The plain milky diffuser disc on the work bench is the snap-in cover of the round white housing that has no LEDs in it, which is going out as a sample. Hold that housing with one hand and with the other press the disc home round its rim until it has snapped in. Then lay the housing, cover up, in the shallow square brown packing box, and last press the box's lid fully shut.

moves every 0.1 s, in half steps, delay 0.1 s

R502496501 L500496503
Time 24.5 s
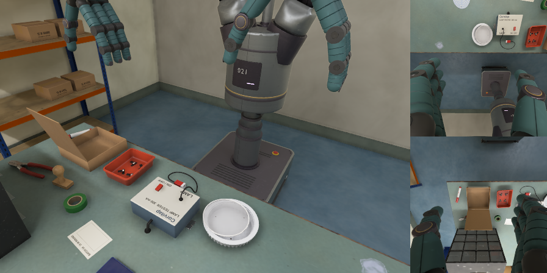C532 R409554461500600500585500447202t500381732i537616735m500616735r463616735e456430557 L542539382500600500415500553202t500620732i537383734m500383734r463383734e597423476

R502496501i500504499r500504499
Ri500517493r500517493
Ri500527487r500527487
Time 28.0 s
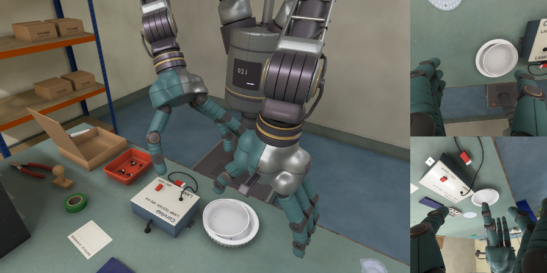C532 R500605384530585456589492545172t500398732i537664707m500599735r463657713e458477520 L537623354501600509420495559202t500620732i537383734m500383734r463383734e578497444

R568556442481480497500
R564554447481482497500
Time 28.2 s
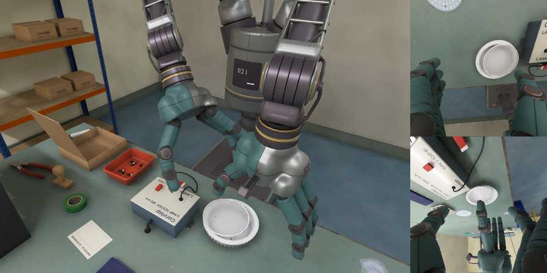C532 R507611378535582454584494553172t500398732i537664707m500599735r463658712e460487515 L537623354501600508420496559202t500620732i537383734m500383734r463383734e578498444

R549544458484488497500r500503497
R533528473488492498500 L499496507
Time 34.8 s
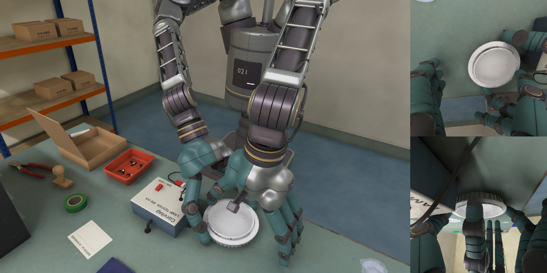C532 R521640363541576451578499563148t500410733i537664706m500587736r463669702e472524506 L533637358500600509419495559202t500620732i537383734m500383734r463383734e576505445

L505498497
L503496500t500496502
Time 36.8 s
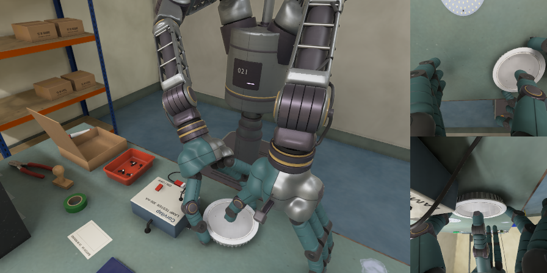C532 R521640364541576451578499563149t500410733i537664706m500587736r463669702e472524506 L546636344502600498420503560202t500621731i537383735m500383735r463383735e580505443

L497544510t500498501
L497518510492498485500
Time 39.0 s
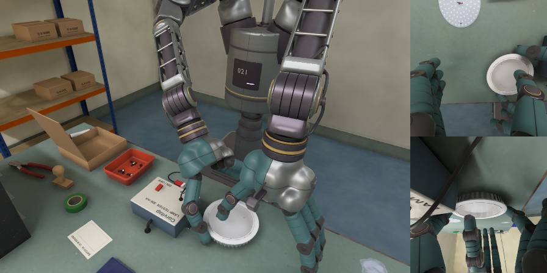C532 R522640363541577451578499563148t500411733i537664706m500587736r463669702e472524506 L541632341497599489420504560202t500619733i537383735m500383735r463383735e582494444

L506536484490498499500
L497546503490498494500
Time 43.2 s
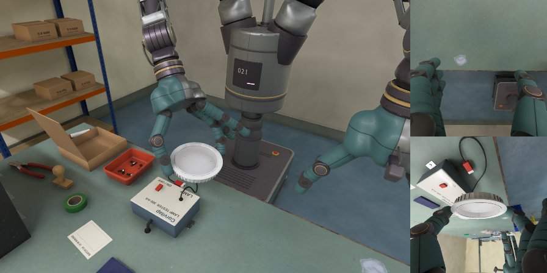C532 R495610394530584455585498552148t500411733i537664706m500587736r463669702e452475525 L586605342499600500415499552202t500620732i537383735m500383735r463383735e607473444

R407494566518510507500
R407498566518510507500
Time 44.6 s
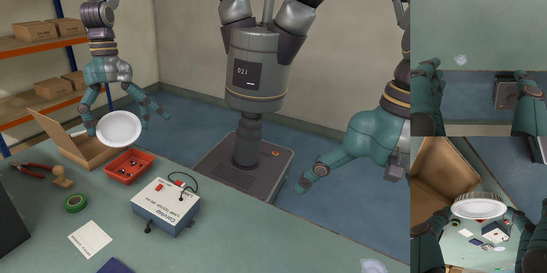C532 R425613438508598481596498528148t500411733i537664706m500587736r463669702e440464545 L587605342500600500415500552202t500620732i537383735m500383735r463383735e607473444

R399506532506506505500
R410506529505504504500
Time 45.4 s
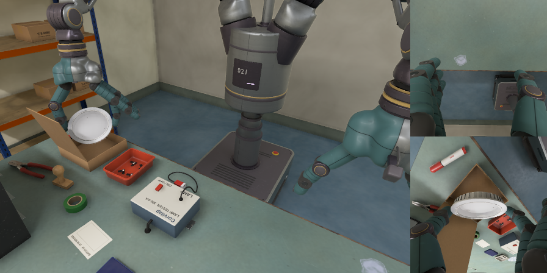C532 R398615446504599487597499524148t500411733i537664706m500587736r463669702e434473547 L586605342500600500415500552202t500620732i537383735m500383735r463383735e607472444

hold
R500496503
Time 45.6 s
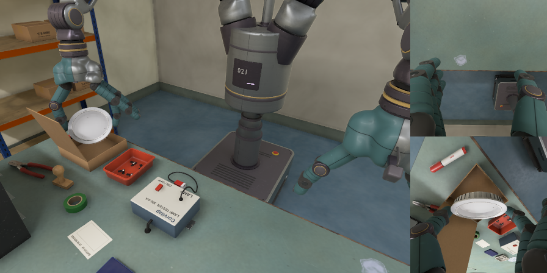C532 R398615446504599487597500524148t500411733i537664706m500587736r463669702e434473547 L586605342500600500415500552202t500620732i537383735m500383735r463383735e607473444

hold
L503496503
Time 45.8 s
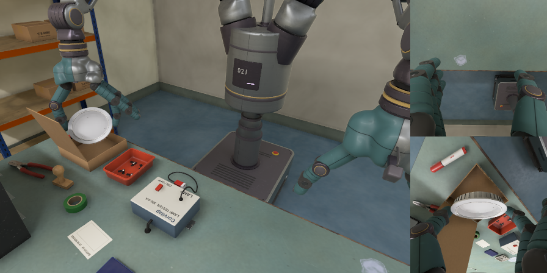C532 R398615446503599487597500524148t500411733i537664706m500587736r463669702e434473547 L586605342500600500415500552202t500620732i537383735m500383735r463383735e607473444

R500498503
L502496501
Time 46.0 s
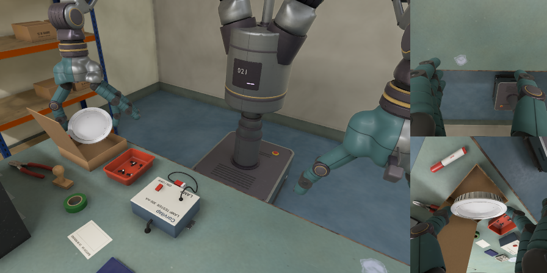C532 R398615446503599487597500524148t500411733i537664706m500587736r463669702e434473547 L587605342500600500415500552202t500620732i537383735m500383735r463383735e607473444

hold
hold
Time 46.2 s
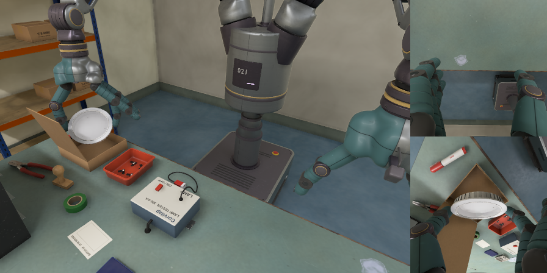C532 R398616446503599487597500524148t500411733i537664706m500587736r463669702e434473547 L587605342500600500415500552202t500620732i537383735m500383735r463383735e607473444

R500504497
R500516494
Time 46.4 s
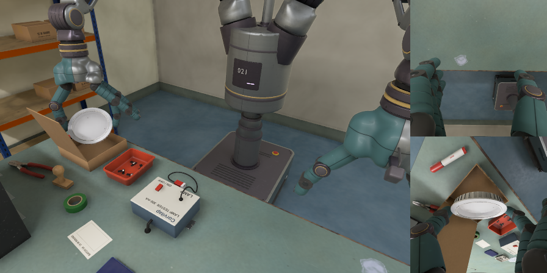C532 R398616446503599487597500524148t500411733i537664706m500587736r463669702e434473547 L587605342500600500415500552202t500620732i537383735m500383735r463383735e607473444

R499530489500502500500
R498536487
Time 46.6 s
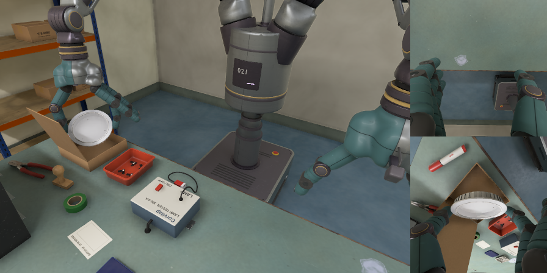C532 R398618445504599487597499523148t500411733i537664706m500587736r463669702e434475546 L587605342500600500415500552202t500620732i537383735m500383735r463383735e607473444

R498540490
R500542497
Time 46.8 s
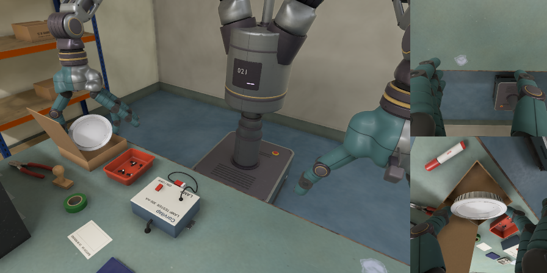C532 R398623443504599487597499523148t500411733i537664706m500587736r463669702e435479544 L587605342500600500415500552202t500620732i537383735m500383735r463383735e607473444

R500540503
R500538503
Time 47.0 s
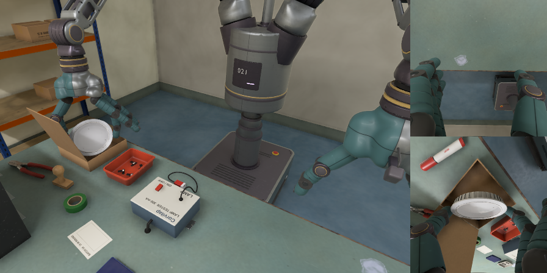C532 R398628443504599488597499523148t500411733i537664706m500587736r463669702e434483542 L587605342500600500415500552202t500620732i537383735m500383735r463383735e607473444

R499530504
R500526503
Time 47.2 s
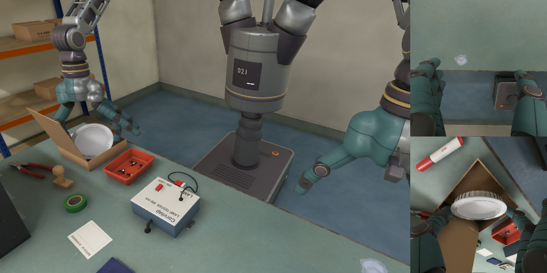C532 R398632443504599487597499523148t500411733i537664706m500587736r463669702e434486541 L587605342500600500415500552202t500620732i537383735m500383735r463383735e607473444

R500520503
R502518501
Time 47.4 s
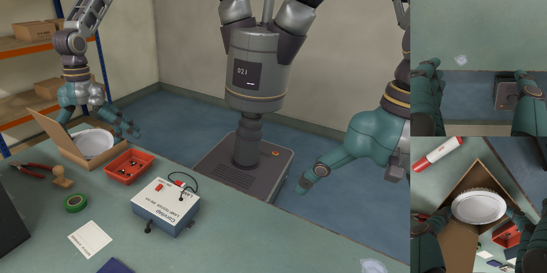C532 R398635443504599487597499523148t500411733i537664706m500587736r463669702e434488541 L587605342500600500415500552202t500620732i537383735m500383735r463383735e607473444

R500514503
R500510503499500502500
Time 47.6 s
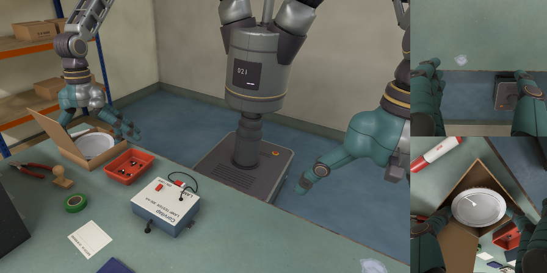C532 R398637443503599487597500523148t500411733i537664706m500587736r463669702e434489540 L587605342500600500415500552202t500620732i537383735m500383735r463383735e607473444

R500502503
hold
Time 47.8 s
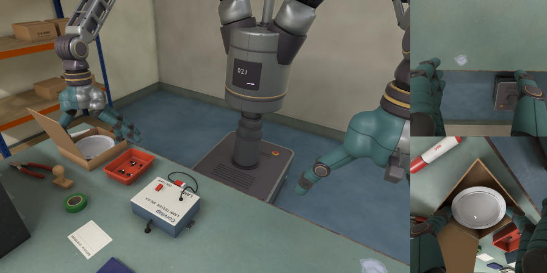C532 R398638443503599487597500523148t500411733i537664706m500587736r463669702e434490540 L587605342500600500415500552202t500620732i537383735m500383735r463383735e607473444

hold
hold
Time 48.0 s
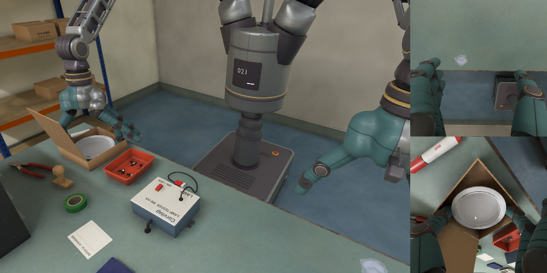C532 R398638443503599486597500523148t500411733i537664706m500587736r463669702e434490540 L587605342500600500415500552202t500620732i537383735m500383735r463383735e607473444

Rt500494500m500506500
Rt500493499m500507499
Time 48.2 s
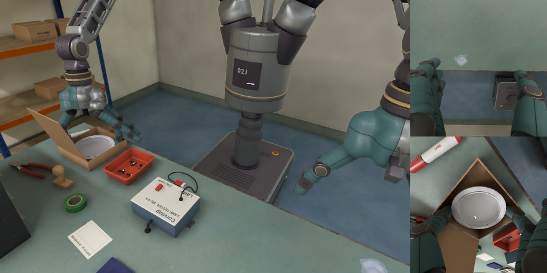C532 R398638443503599486597500523148t500411733i537664706m500587736r463669702e434490540 L587605342500600500415500552202t500620732i537383735m500383735r463383735e607473444

Rt500492499m500508499
Rt500492499
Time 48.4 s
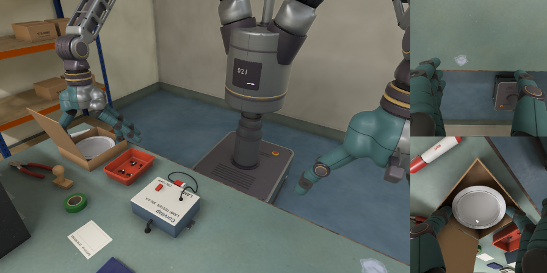C532 R398638443503599487597500523157t500407733i537664706m500592736r463669702e434490540 L587605342500600500415500552202t500620732i537383735m500383735r463383735e607473444

Rt500493499m500502500
Rm500500501
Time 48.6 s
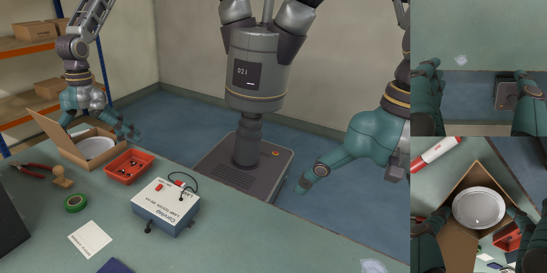C532 R398638443503599487597500523163t500403733i537664706m500594736r463669702e434490540 L587605342500600500415500552202t500620732i537383735m500383735r463383735e607473444

Rt500498500m500498501
Rt500502500m500497500
Rt500506501m500497500
R500498503t500509501m500499500
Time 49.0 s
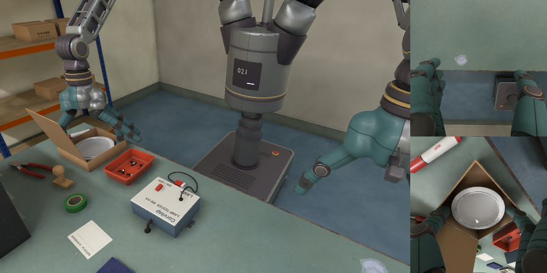C532 R398638443503599487597500523162t500402733i537664706m500592737r463669702e434490540 L587605342500600500415500552202t500620732i537383735m500383735r463383735e607473444

Rt500505500m500501499
Rt500501499m500502499
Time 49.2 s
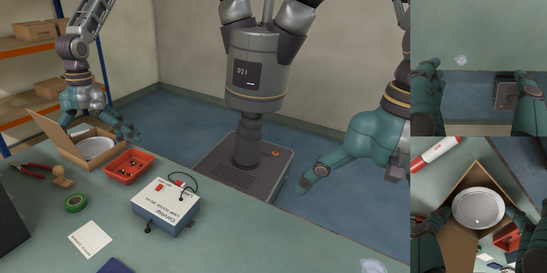C532 R398638443503599487597500523156t500406733i537664706m500591736r463669702e434490540 L587605342500600500415500552202t500620732i537383735m500383735r463383735e607473444

Rt500498498
R502494501t500497498
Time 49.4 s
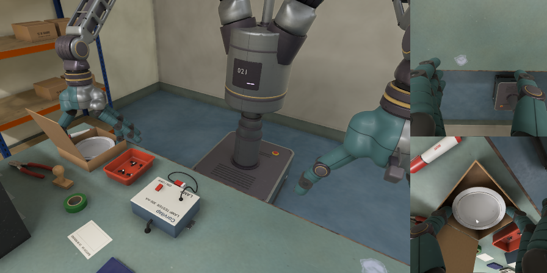C532 R398638443503599487597500523156t500408733i537664706m500592736r463669702e434490540 L587605342500600500415500552202t500620732i537383735m500383735r463383735e607473444

R502484501t500498500
R500468503
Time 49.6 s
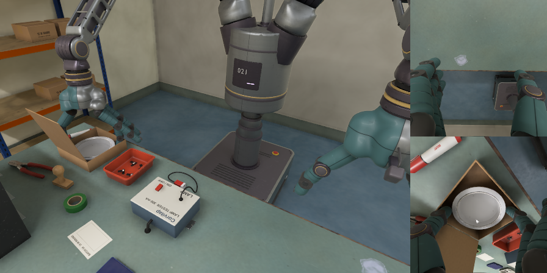C532 R398638443503599487597500523158t500406732i537664706m500592736r463669702e434490540 L587605342500600500415500552202t500620732i537383735m500383735r463383735e607473444

R500444500
R501422498t500501500m500501499
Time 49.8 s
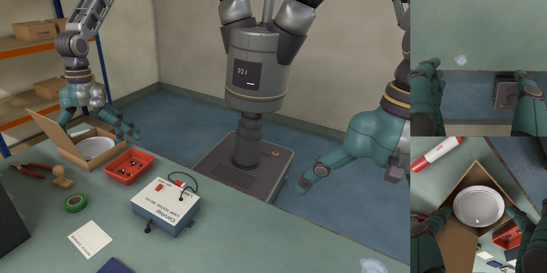C532 R398634443503599486597501523159t500406732i537664706m500593736r463669702e434488541 L587605342500600500415500552202t500620732i537383735m500383735r463383735e607473444

R503402490497500500500
R504390485497500500500
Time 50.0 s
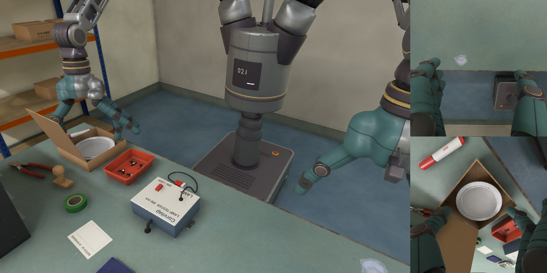C532 R398626442502599486597501522158t500406732i537664706m500593735r463669702e434483542 L587605342500600500415500552202t500620732i537383735m500383735r463383735e607473444

R506384481497500500500
R507382480496500502500
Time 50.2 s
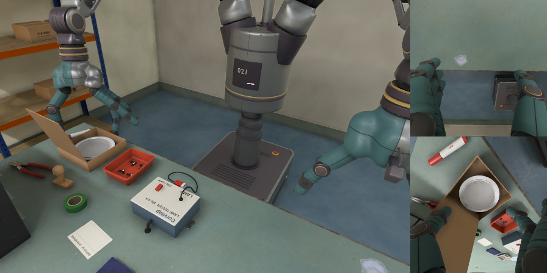C532 R399614440502599484597502522158t500407732i537664706m500593735r463669702e435475544 L587605342500600500415500552202t500620732i537383735m500383735r463383735e607473444

R505382478
R505382478497500503500
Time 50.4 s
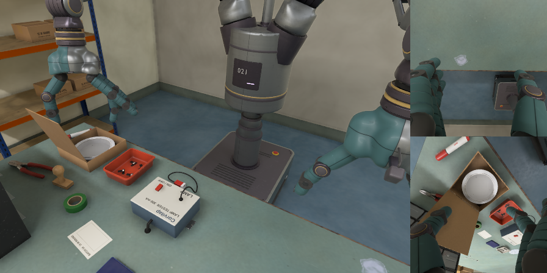C532 R399603438500598482597504522158t500407732i537664706m500593735r463669702e437468546 L587605342500600500415500552202t500620732i537383735m500383735r463383735e607473444

R501386472496500502500
R494396464496500502500
